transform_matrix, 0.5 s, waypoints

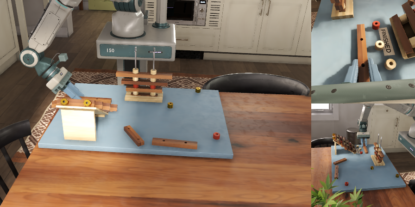R 473 -145 796, 3 71 -70, 100 -4 0, 21. Camera 1604 166 1402, -88 -2 -48, -3 100 3
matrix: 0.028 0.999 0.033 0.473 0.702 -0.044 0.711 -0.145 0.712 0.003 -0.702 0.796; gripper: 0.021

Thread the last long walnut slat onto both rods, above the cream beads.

matrix: 0.021 0.999 0.025 0.472 0.702 -0.033 0.711 -0.136 0.712 0.003 -0.702 0.810; gripper: 0.000
